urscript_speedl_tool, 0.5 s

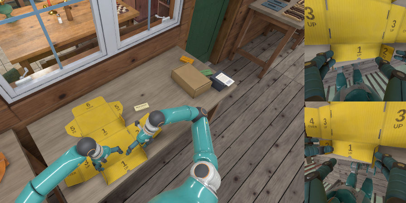R -43 892 399, -39 90 -18, 67 41 62, 93, tips 0 -55 146, 12 54 147, -12 56 146. L -163 896 341, 24 96 16, 79 -29 54, 99, tips 0 58 145, 12 -59 146, -12 -57 147. Base. Camera 1006, 3 79 62, 100 -4 0

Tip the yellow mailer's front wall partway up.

speedl(in_tool([0.006, 0.019, -0.035, 0.23, 0.31, -0.54]), a=5) # right
rq_move(67) # right
set_thumb([0.000, 0.000, 0.000]) # right
set_index([0.000, 0.000, 0.000]) # right
set_middle([0.000, 0.000, 0.000]) # right
speedl(in_tool([0.078, 0.048, 0.010, 0.35, 0.01, 0.00]), a=5) # left
rq_move(53) # left
set_thumb([0.000, 0.000, 0.000]) # left
set_index([0.000, 0.000, 0.000]) # left
set_middle([0.000, 0.000, 0.000]) # left
set_base([0.000, 0.000, 0.000])
